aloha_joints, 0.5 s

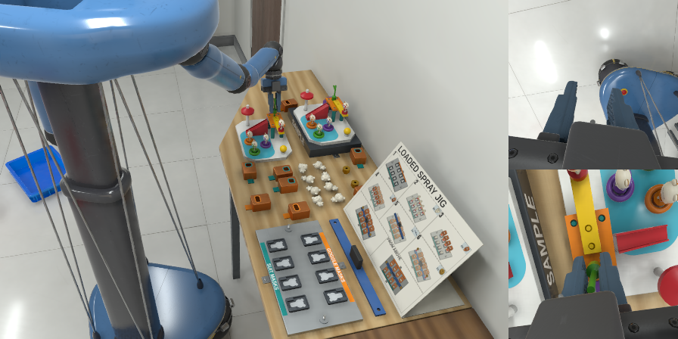R joints 14 43 46 -12 -106 143, 581 -388 912, -33 -13 -93, -36 93 0, 17. L joints 31 1 104 0 -105 -28, 389 398 860, 0 0 -100, 4 -100 0, 37. Torso joints 736. Base. Camera -948 -574 1894, 75 13 -64, 18 -98 1
[0.534, 0.016, 1.815, 0.000, -1.831, -0.493, 0.40, 0.244, 0.757, 0.803, -0.216, -1.855, 2.498, 0.18, 0.736, 0.000, 0.000, 0.000]

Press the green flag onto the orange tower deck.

[0.534, 0.016, 1.814, 0.000, -1.831, -0.493, 0.40, 0.245, 0.758, 0.776, -0.215, -1.829, 2.501, 0.00, 0.736, 0.000, 0.000, 0.000]
